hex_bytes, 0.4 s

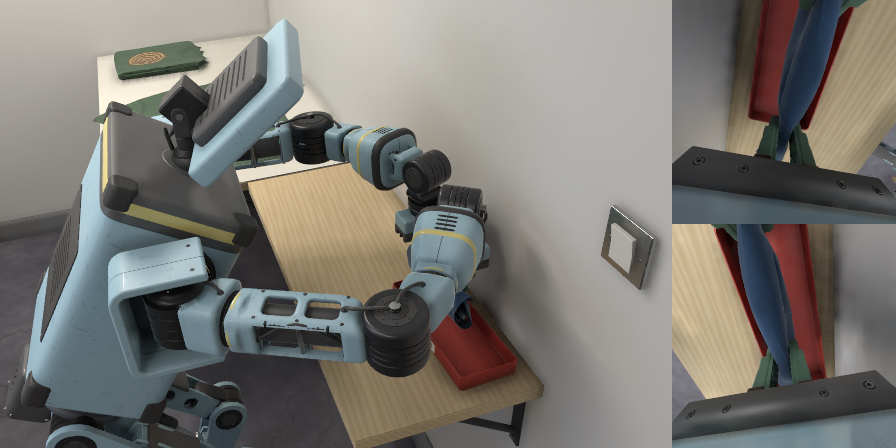R 186 834 982, 0 100 0, 94 0 34, 16. L 142 834 1106, 0 100 0, -93 0 -36, 16. Base. Camera 936, -3 55 83, 100 5 0

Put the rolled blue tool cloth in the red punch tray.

800800800800800800E50800800800800800800E6E800764800
